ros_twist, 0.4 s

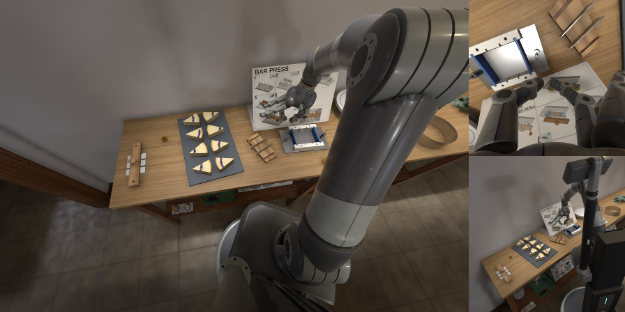R 585 123 137, 0 9 -100, -9 99 9, 9, tips 0 -18 176, 30 122 160, 0 15 178, -30 119 162. Base. Camera 1 179 755, 44 16 -88, 34 -94 0

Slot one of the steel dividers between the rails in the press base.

twist: {linear: {x: 0.007, y: 0.011, z: 0.000}, angular: {x: -0.01, y: 0.01, z: -0.05}}
gripper: {position: 0.010}
thumb: {thumb_x: 0.000, thumb_y: 0.000, thumb_z: 0.000}
index: {index_x: 0.000, index_y: 0.004, index_z: -0.006}
middle: {middle_x: 0.000, middle_y: 0.000, middle_z: 0.000}
ring: {ring_x: 0.000, ring_y: -0.002, ring_z: 0.002}
cmd_vel: {linear: {x: 0.000, y: 0.000}, angular: {z: 0.000}}
